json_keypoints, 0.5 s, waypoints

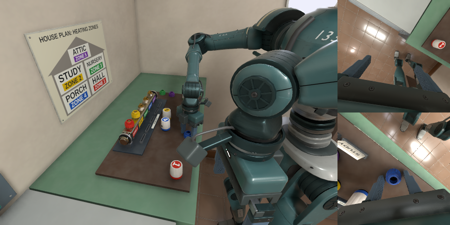R 363 -146 29, 0 0 -100, -58 81 0, 49. L 370 270 236, 0 0 -100, 0 -100 0, 110. Base. Camera 488 437 520, -6 -84 -54, -100 7 0
{"right": {"points": [362.4, -145.8, 149.0, 382.9, -174.0, 29.1, 342.8, -118.1, 28.9]}, "left": {"points": [369.6, 269.9, 355.8, 369.6, 204.9, 235.7, 369.6, 334.9, 235.8]}, "base": [0.0, 0.0, 0.000]}

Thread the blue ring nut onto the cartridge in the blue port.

{"right": {"points": [362.4, -145.8, 149.2, 368.8, -154.2, 29.2, 357.2, -137.9, 29.1]}, "base": [0.1, 0.5, 0.001]}
